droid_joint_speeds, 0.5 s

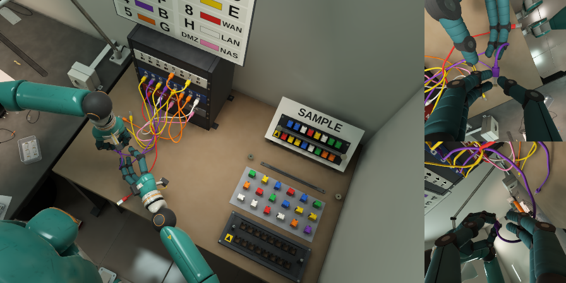R joints 32 48 -53 115 -64 -4 -37, 440 3 156, 53 85 -1, -46 27 -85, 38, tips 0 -28 146, 12 27 146, -12 27 147. L joints 86 38 -65 96 85 -97 41, 449 53 176, -1 2 -100, -84 55 2, 7, tips 0 12 145, 12 -12 146, -12 -12 147. Torso joints 481. Base. Camera 160 -395 1171, 40 17 -90, 46 -89 3

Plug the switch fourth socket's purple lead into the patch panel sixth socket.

[0.42, 0.06, -0.42, 0.06, 0.27, -0.26, -0.09, 0.80, 0.000, 0.004, -0.001, 0.000, -0.004, 0.000, 0.000, -0.004, -0.001, 0.00, 0.00, 0.00, 0.00, 0.00, 0.00, 0.00, 1.00, 0.000, 0.000, 0.000, 0.000, 0.000, 0.000, 0.000, 0.000, 0.000, 0.000, 0.000, 0.000, 0.000]
